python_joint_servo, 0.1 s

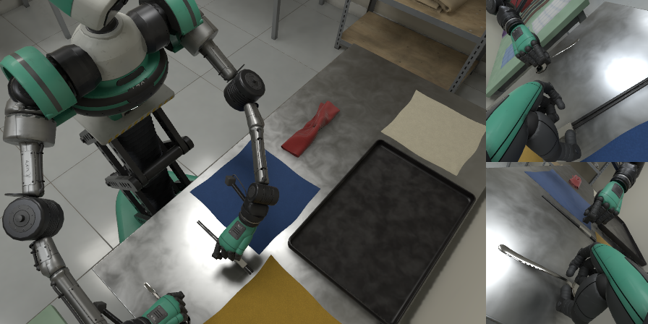R joints 60 42 -63 42 119 -81 -105, 530 -302 10, 1 17 -98, -1 98 17, 6, tips 17 32 106, 18 62 108, 6 43 75, -10 40 67, -21 39 60. L joints 63 8 -68 55 87 -62 -58, 526 -79 32, 0 -2 -100, 2 100 -2, 22, tips 17 -22 106, 16 -74 108, 6 -44 75, -10 -41 66, -21 -39 60. Torso joints 290. Base. Camera 828 -349 1042, -39 42 -82, 73 68 0
right.servo_j([1.043, 0.725, -1.094, 0.732, 2.069, -1.406, -1.835])
right.gripper.move(0.006)
right.move_thumb(0.017, 0.032, 0.106)
right.move_index(0.018, 0.062, 0.108)
right.move_middle(0.006, 0.043, 0.075)
right.move_ring(-0.010, 0.040, 0.067)
right.move_little(-0.021, 0.039, 0.060)
left.servo_j([1.102, 0.134, -1.183, 0.967, 1.511, -1.083, -1.007])
left.gripper.move(0.022)
left.move_thumb(0.017, -0.022, 0.106)
left.move_index(0.016, -0.074, 0.108)
left.move_middle(0.006, -0.044, 0.075)
left.move_ring(-0.010, -0.041, 0.066)
left.move_little(-0.021, -0.039, 0.060)
torso.move(0.290)
base.move(0.000, 0.000, 0.000)

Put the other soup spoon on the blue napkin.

right.move_thumb(0.017, 0.031, 0.106)
right.move_index(0.018, 0.062, 0.107)
right.move_little(-0.021, 0.039, 0.059)
left.servo_j([1.101, 0.131, -1.182, 0.961, 1.512, -1.081, -1.011])
left.gripper.move(0.019)
left.move_thumb(0.017, -0.023, 0.106)
left.move_index(0.017, -0.069, 0.108)
left.move_little(-0.021, -0.040, 0.060)
